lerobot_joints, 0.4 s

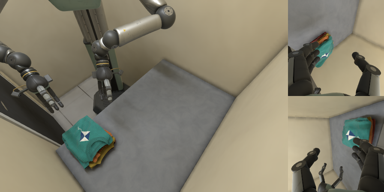R joints 29 52 -50 115 -22 -30 -121, 608 -123 275, 71 47 -53, -38 -37 -85, 89, tips 0 -54 145, 23 53 147, 0 53 147, -23 53 147. L joints 54 39 -81 115 -41 -73 -38, 578 102 235, 75 0 -66, 63 32 71, 89, tips 0 54 145, 23 -53 147, 0 -53 147, -23 -53 147. Torso joints 908. Base. Camera 975 227 785, -57 7 -82, 15 99 -2
{"right_j1.pos": 28.9, "right_j2.pos": 52.1, "right_j3.pos": -49.6, "right_j4.pos": 114.7, "right_j5.pos": -21.6, "right_j6.pos": -30.0, "right_j7.pos": -120.9, "right_grip.pos": 71, "right_thumb_x.pos": 0.0, "right_thumb_y.pos": -54.2, "right_thumb_z.pos": 145.0, "right_index_x.pos": 23.0, "right_index_y.pos": 52.6, "right_index_z.pos": 146.6, "right_middle_x.pos": 0.0, "right_middle_y.pos": 52.7, "right_middle_z.pos": 147.0, "right_ring_x.pos": -23.0, "right_ring_y.pos": 52.5, "right_ring_z.pos": 146.7, "left_j1.pos": 54.1, "left_j2.pos": 38.7, "left_j3.pos": -80.8, "left_j4.pos": 115.1, "left_j5.pos": -41.5, "left_j6.pos": -73.1, "left_j7.pos": -38.2, "left_grip.pos": 71, "left_thumb_x.pos": 0.0, "left_thumb_y.pos": 54.1, "left_thumb_z.pos": 144.8, "left_index_x.pos": 23.0, "left_index_y.pos": -52.8, "left_index_z.pos": 146.8, "left_middle_x.pos": 0.0, "left_middle_y.pos": -52.8, "left_middle_z.pos": 146.7, "left_ring_x.pos": -23.0, "left_ring_y.pos": -52.9, "left_ring_z.pos": 146.7, "t1.pos": 908.1, "forward.pos": 0.0, "left.pos": 0.0, "turn_left.pos": 0.0}

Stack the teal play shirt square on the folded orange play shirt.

{"right_j1.pos": 29.1, "right_j2.pos": 51.8, "right_j3.pos": -49.2, "right_j4.pos": 115.9, "right_j5.pos": -21.0, "right_j6.pos": -31.0, "right_j7.pos": -120.3, "right_grip.pos": 71, "right_thumb_x.pos": 0.0, "right_thumb_y.pos": -54.6, "right_thumb_z.pos": 145.0, "right_index_x.pos": 23.0, "right_index_y.pos": 53.0, "right_index_z.pos": 146.6, "right_middle_x.pos": 0.0, "right_middle_y.pos": 53.1, "right_middle_z.pos": 147.0, "right_ring_x.pos": -23.0, "right_ring_y.pos": 52.9, "right_ring_z.pos": 146.6, "left_j1.pos": 60.3, "left_j2.pos": 44.6, "left_j3.pos": -88.9, "left_j4.pos": 116.3, "left_j5.pos": -32.1, "left_j6.pos": -67.0, "left_j7.pos": -43.7, "left_grip.pos": 71, "left_thumb_x.pos": 0.0, "left_thumb_y.pos": 55.1, "left_thumb_z.pos": 144.7, "left_index_x.pos": 23.0, "left_index_y.pos": -53.2, "left_index_z.pos": 146.8, "left_middle_x.pos": 0.0, "left_middle_y.pos": -53.1, "left_middle_z.pos": 146.7, "left_ring_x.pos": -23.0, "left_ring_y.pos": -53.2, "left_ring_z.pos": 146.7, "t1.pos": 908.0, "forward.pos": -0.1, "left.pos": 0.0, "turn_left.pos": 0.0}
